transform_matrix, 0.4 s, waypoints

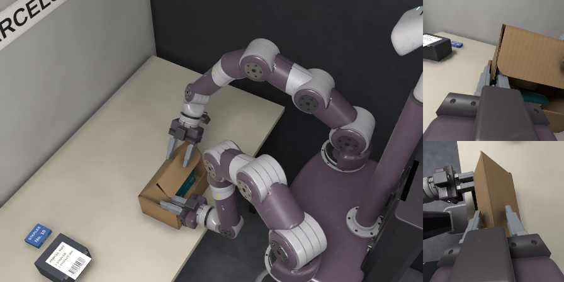R 525 -18 189, 1 57 -82, 100 -1 0, 53. L 497 102 122, 99 6 -12, 6 -100 4, 18. Base. Camera -23 728 1395, 32 -55 -77, -87 -49 0
right matrix: 0.005 1.000 0.006 0.525 0.824 -0.007 0.567 -0.018 0.567 0.002 -0.824 0.189; gripper: 0.053
left matrix: 0.121 0.064 0.991 0.497 0.048 -0.997 0.059 0.102 0.992 0.041 -0.123 0.122; gripper: 0.018
base: 0.000 0.000 0.000

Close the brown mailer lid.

right matrix: 0.010 1.000 0.004 0.526 0.825 -0.011 0.565 -0.018 0.565 -0.002 -0.825 0.185; gripper: 0.049
left matrix: 0.124 0.064 0.990 0.446 0.048 -0.997 0.058 0.113 0.991 0.040 -0.127 0.134
